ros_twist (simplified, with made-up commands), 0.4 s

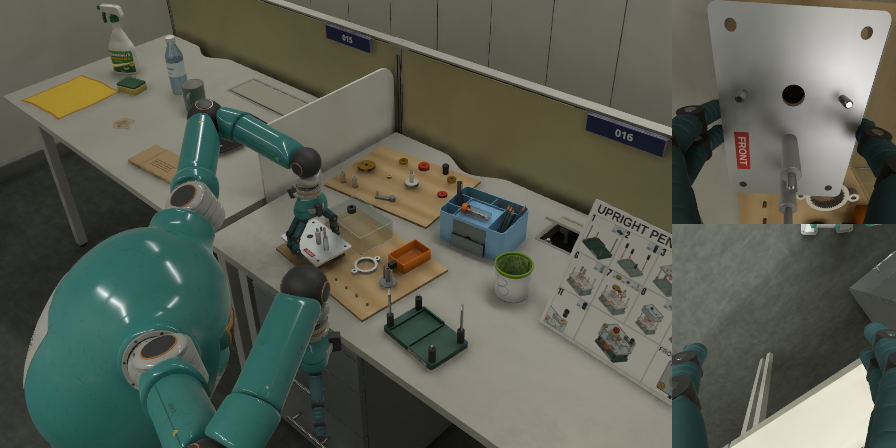R 343 -265 225, 0 0 -100, 0 100 0, 126, tips 0 -75 146, 12 74 147, -12 74 147. L 345 378 52, 0 0 -100, 83 56 0, 105, tips 0 67 146, 12 -55 147, -12 -55 147. Base. Camera 389 -1113 1196, 1 81 -59, 100 -6 -7

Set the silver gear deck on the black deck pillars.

right_twist: {linear: {x: 0.000, y: 0.000, z: 0.000}, angular: {x: 0.00, y: 0.00, z: 0.00}}
right_gripper: {position: 0.126}
right_thumb: {thumb_x: 0.000, thumb_y: 0.000, thumb_z: 0.000}
right_index: {index_x: 0.000, index_y: 0.000, index_z: 0.000}
right_middle: {middle_x: 0.000, middle_y: 0.000, middle_z: 0.000}
left_twist: {linear: {x: 0.000, y: 0.000, z: 0.077}, angular: {x: 0.00, y: 0.00, z: 0.00}}
left_gripper: {position: 0.118}
left_thumb: {thumb_x: 0.000, thumb_y: 0.040, thumb_z: -0.006}
left_index: {index_x: 0.000, index_y: -0.043, index_z: -0.002}
left_middle: {middle_x: 0.000, middle_y: -0.043, middle_z: -0.002}
cmd_vel: {linear: {x: 0.000, y: 0.000}, angular: {z: 0.000}}
